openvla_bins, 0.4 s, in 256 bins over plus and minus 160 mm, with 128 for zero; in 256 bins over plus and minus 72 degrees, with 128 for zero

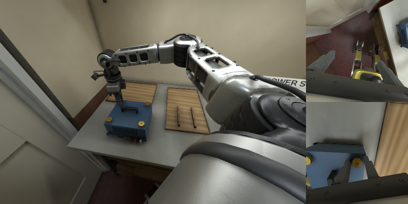R -171 -9 535, 1 75 67, -12 -66 74, 35. L -305 85 30, 0 75 67, 74 -45 50, 110. Base. Head -42 42. Camera 450, 0 -75 -67

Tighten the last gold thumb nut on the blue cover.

128 128 128 127 60 68 80 128 128 128 128 128 128 255 128 128 128 128 128
